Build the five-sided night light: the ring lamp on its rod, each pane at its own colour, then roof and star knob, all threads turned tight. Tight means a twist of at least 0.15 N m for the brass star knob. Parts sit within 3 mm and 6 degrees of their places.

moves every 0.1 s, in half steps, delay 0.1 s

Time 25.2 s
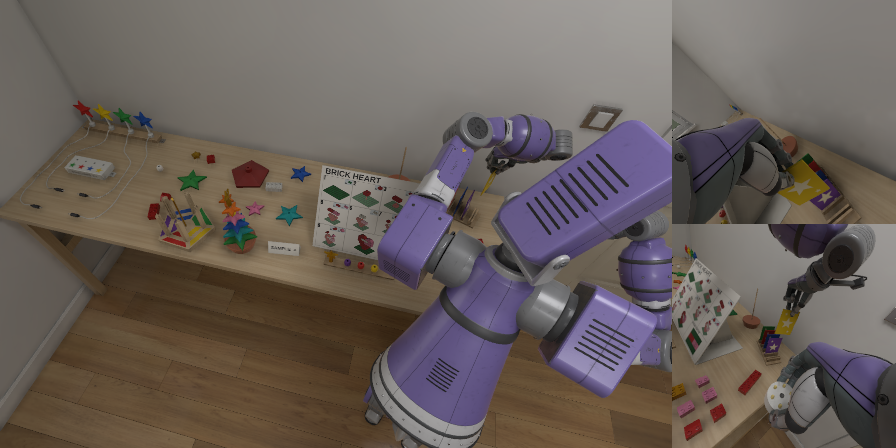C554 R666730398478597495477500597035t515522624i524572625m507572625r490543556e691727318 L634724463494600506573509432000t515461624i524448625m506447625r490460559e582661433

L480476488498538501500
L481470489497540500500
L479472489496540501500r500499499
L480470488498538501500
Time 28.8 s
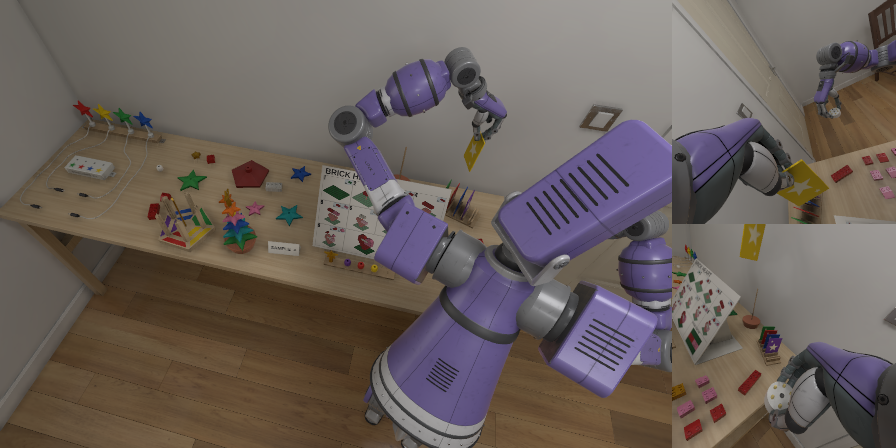C554 R666730398479598494477501597035t515522624i524572625m507572625r490543556e691727318 L602675443500600500400500493000t515461624i523448625m506447625r490458556e513662431

hold
hold
B499502500
B497504501
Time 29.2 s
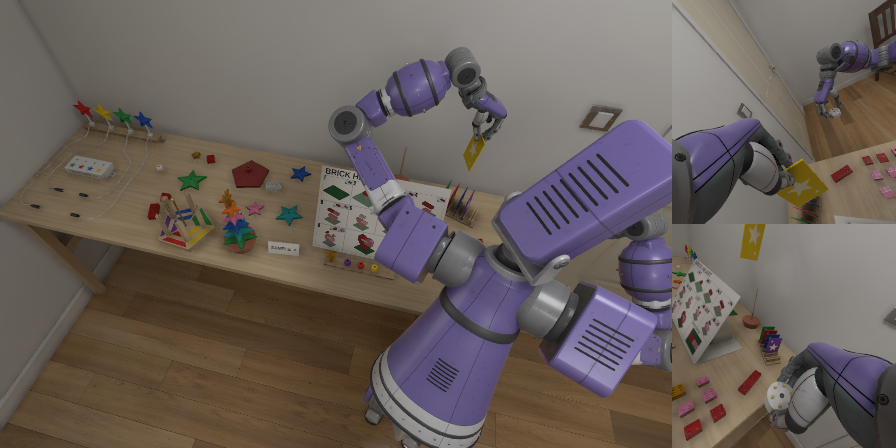C554 R666730398478598494477501597035t515522624i524572625m507572625r490543556e690727319 L602676443500600500400500492000t516461624i524447626m506447625r490457555e513662432

B496506501
B495508501
B494510501
L498500501 B492511502
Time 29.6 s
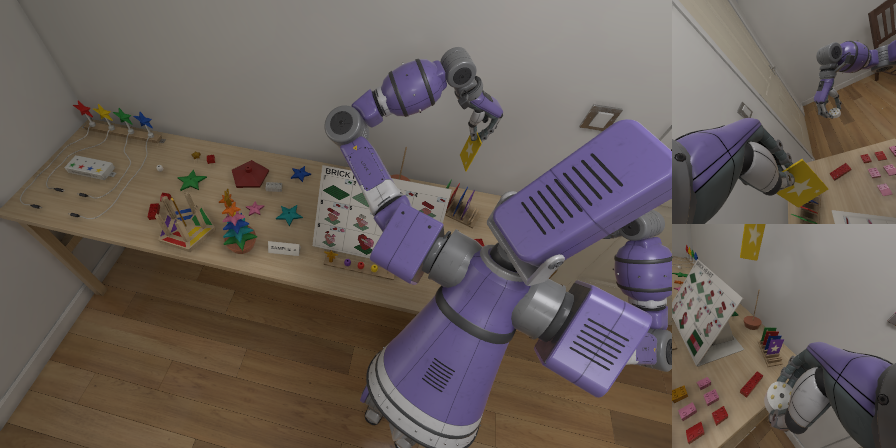C554 R662730398478597494477500597035t515522624i524572625m507572625r490543556e687727319 L598675443500600500400500492000t516461624i524447626m506447625r490457555e509662432

B491513502
Li498505498 B490515502
B488517502
B487519503
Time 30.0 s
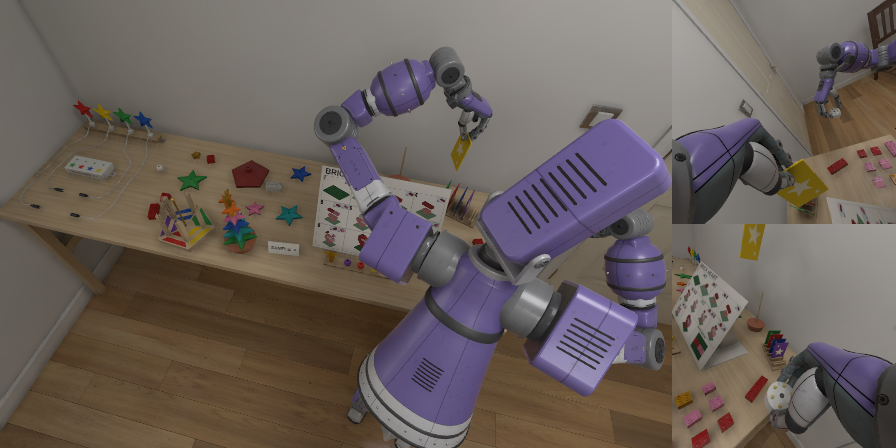C554 R655730399479597494476500597035t515522624i524572625m507572625r490543556e679727320 L590675444500600500400500492000t516461624i524447626m506447625r490457555e501662431

B486521503
B485523503
B484524503
Rt502516497i498490498 B483525503
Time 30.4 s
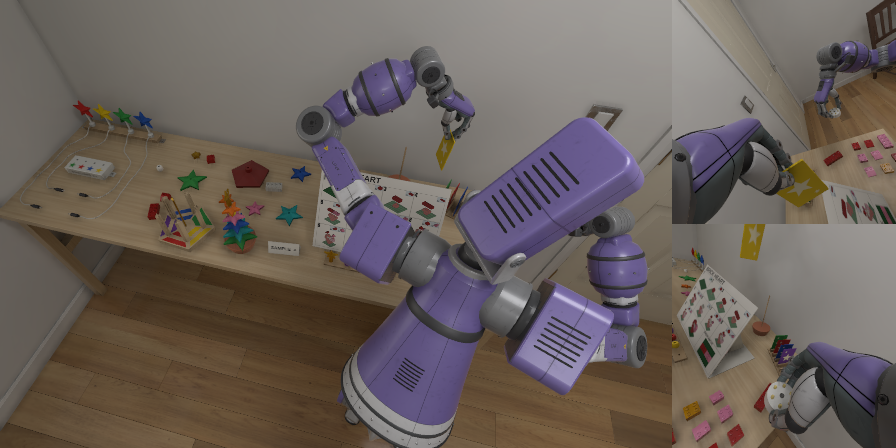C554 R643730400479597494476501597035t515522624i524572625m507572625r490543556e668727321 L578675444500600500400500491000t515461624i524447626m506447625r490457555e488662431

B482527504
B481529504
B480530504
B478532504
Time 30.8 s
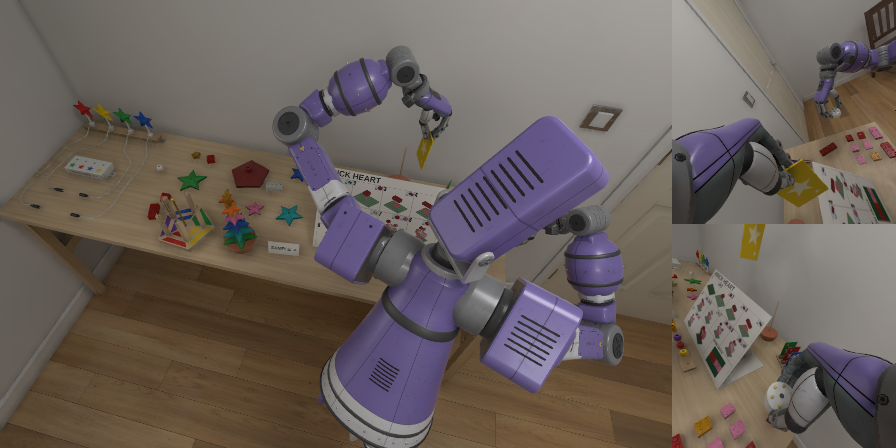C554 R631730401479597494475500597035t516522624i523572625m507572625r490543556e658727322 L565675444500600500401500490000t515461624i524447626m506447625r490457555e477662430

B477533505
B476535505
B476536505
B476536505
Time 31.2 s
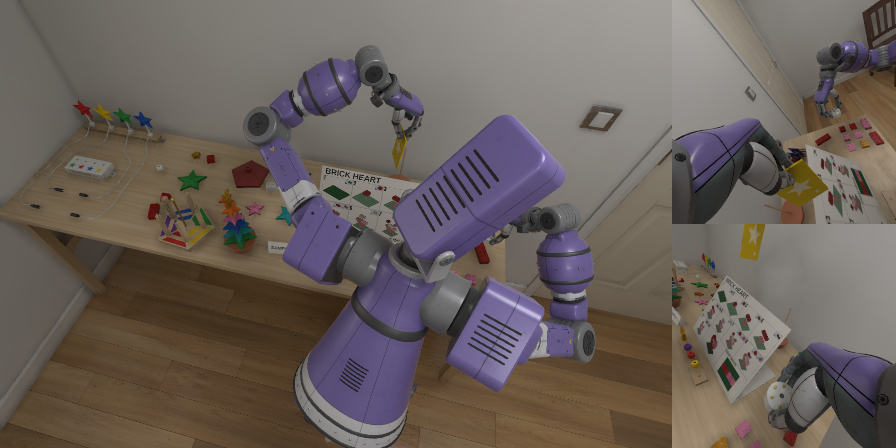C554 R613730402479597494473500596035t516522624i523572625m507572625r490543556e641727323 L547675444500600500401500488000t515461624i524447626m506447625r490457555e459662429

B475537505
B474538505
B474539505
B473540506
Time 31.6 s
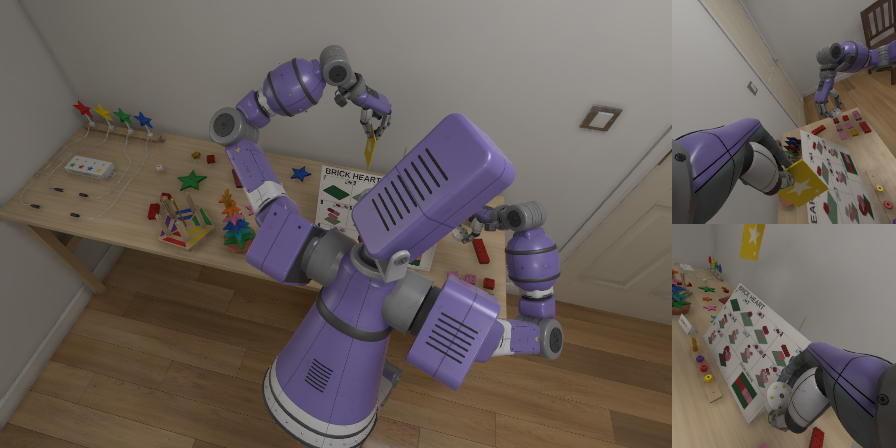C554 R593730403479598493472501596035t516522624i523572625m507572625r490543556e622727325 L526675444500600500401500487000t515461624i524447626m506447625r490457555e439662428

B473540506
B473541506
Rt500517496 B473541505
B472542505
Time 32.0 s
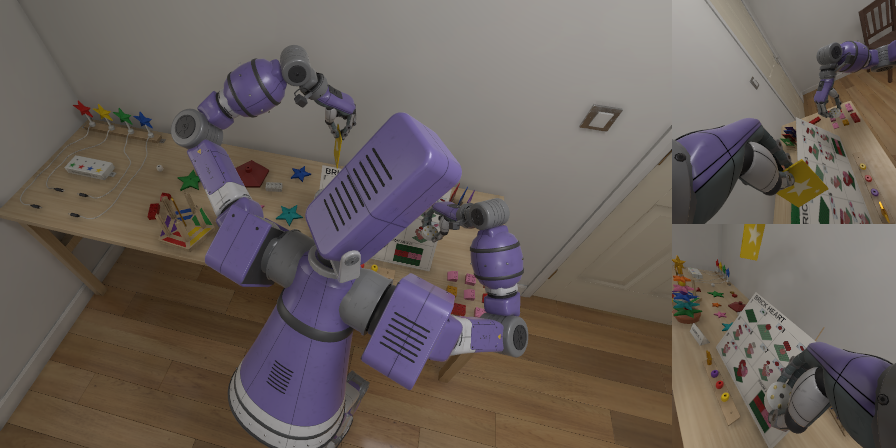C554 R571730404479598493470501595035t516522624i523572625m507572625r490543556e602727326 L504675444500600500401500485000t515461624i524447626m506447625r490457555e416662426

B472541506
B471543506
B471542506
B471542506
